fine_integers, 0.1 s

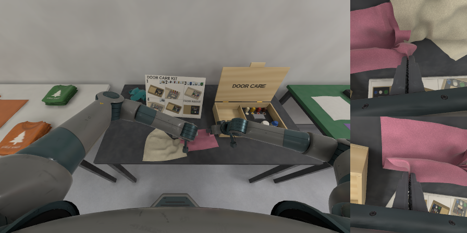R 554 -218 76, 44 27 -85, -21 96 19, 3. L 533 -44 77, 47 6 -88, -11 99 1, 2. Base. Head 0 52. Camera 131 -3 771, 61 0 -79, 0 -100 0
55351,-21830,7576,-2228,26258,3319,290,53329,-4358,7709,-1385,26416,480,242,0,0,0,1,9059

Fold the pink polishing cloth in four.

53460,-21978,5705,-2397,25299,3781,564,51524,-4560,5966,-1342,25548,537,0,1,-2,-3,1,9059
